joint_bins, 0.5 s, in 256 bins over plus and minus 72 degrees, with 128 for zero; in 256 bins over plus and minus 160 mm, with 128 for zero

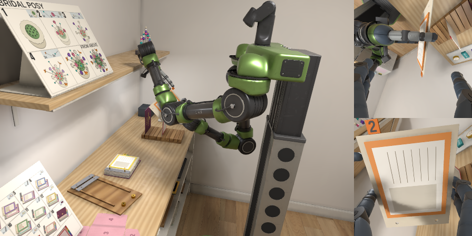R joints -24 -18 138 -93 -44 -153, 475 -280 295, 62 -77 -14, -57 -31 -76, 126, tips 0 -73 145, 12 72 146, -12 72 146. L joints -37 61 82 36 -105 -157, 482 -256 423, -49 -31 -81, 63 -77 -8, 126, tips 0 79 143, 12 -77 145, -12 -77 144. Torso joints 564. Base. Camera 155 1095 760, 17 -92 -36, -98 -20 6

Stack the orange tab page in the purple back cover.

126 145 119 169 109 112 228 128 128 128 128 128 128 128 128 128 143 111 165 113 120 130 255 128 128 128 128 128 128 128 128 128 128 128 128 128
